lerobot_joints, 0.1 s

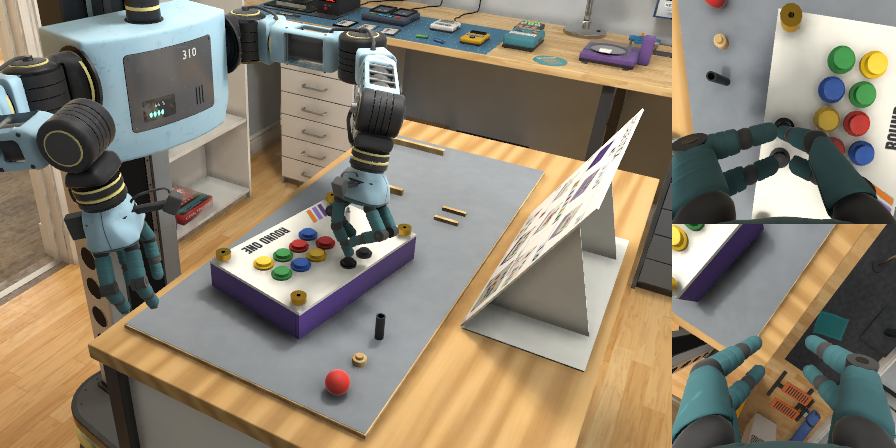R joints 97 79 -84 109 -82 90 -105, 454 -344 150, 14 14 -98, 71 -70 0, 44, tips 18 -30 131, 19 30 131, -19 30 131, -19 -30 131. L joints 91 14 -89 67 -80 77 -122, 554 -19 95, 2 -29 -96, -99 -10 1, 0, tips 2 -1 132, 19 -13 106, -19 -12 105, -19 13 106. Torso joints 653. Base. Camera 1082 -743 679, -52 68 -52, 78 63 3
{"right_j1.pos": 96.6, "right_j2.pos": 79.1, "right_j3.pos": -83.6, "right_j4.pos": 108.8, "right_j5.pos": -81.8, "right_j6.pos": 90.4, "right_j7.pos": -105.0, "right_grip.pos": 39, "right_thumb_x.pos": 18.5, "right_thumb_y.pos": -30.2, "right_thumb_z.pos": 131.0, "right_index_x.pos": 18.6, "right_index_y.pos": 30.0, "right_index_z.pos": 131.3, "right_middle_x.pos": -18.6, "right_middle_y.pos": 29.6, "right_middle_z.pos": 130.8, "right_ring_x.pos": -18.6, "right_ring_y.pos": -29.8, "right_ring_z.pos": 131.4, "left_j1.pos": 91.4, "left_j2.pos": 13.9, "left_j3.pos": -89.2, "left_j4.pos": 67.5, "left_j5.pos": -80.2, "left_j6.pos": 76.9, "left_j7.pos": -121.5, "left_grip.pos": 0, "left_thumb_x.pos": 1.6, "left_thumb_y.pos": -0.5, "left_thumb_z.pos": 132.0, "left_index_x.pos": 18.6, "left_index_y.pos": -12.9, "left_index_z.pos": 105.7, "left_middle_x.pos": -18.6, "left_middle_y.pos": -12.4, "left_middle_z.pos": 105.3, "left_ring_x.pos": -18.6, "left_ring_y.pos": 12.8, "left_ring_z.pos": 105.8, "t1.pos": 652.6, "forward.pos": 0.0, "left.pos": 0.0, "turn_left.pos": 0.0}

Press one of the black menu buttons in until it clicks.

{"right_j1.pos": 96.5, "right_j2.pos": 78.9, "right_j3.pos": -83.7, "right_j4.pos": 108.4, "right_j5.pos": -81.8, "right_j6.pos": 90.4, "right_j7.pos": -105.2, "right_grip.pos": 39, "right_thumb_x.pos": 18.5, "right_thumb_y.pos": -30.3, "right_thumb_z.pos": 131.0, "right_index_x.pos": 18.6, "right_index_y.pos": 30.2, "right_index_z.pos": 131.2, "right_middle_x.pos": -18.6, "right_middle_y.pos": 29.6, "right_middle_z.pos": 130.8, "right_ring_x.pos": -18.6, "right_ring_y.pos": -29.1, "right_ring_z.pos": 130.8, "left_j1.pos": 90.0, "left_j2.pos": 13.9, "left_j3.pos": -89.9, "left_j4.pos": 67.4, "left_j5.pos": -81.2, "left_j6.pos": 75.3, "left_j7.pos": -121.9, "left_grip.pos": 0, "left_thumb_x.pos": 1.6, "left_thumb_y.pos": -0.6, "left_thumb_z.pos": 132.0, "left_index_x.pos": 18.6, "left_index_y.pos": -12.7, "left_index_z.pos": 105.5, "left_middle_x.pos": -18.6, "left_middle_y.pos": -12.5, "left_middle_z.pos": 105.2, "left_ring_x.pos": -18.6, "left_ring_y.pos": 12.9, "left_ring_z.pos": 105.7, "t1.pos": 652.6, "forward.pos": 0.0, "left.pos": 0.0, "turn_left.pos": 0.0}
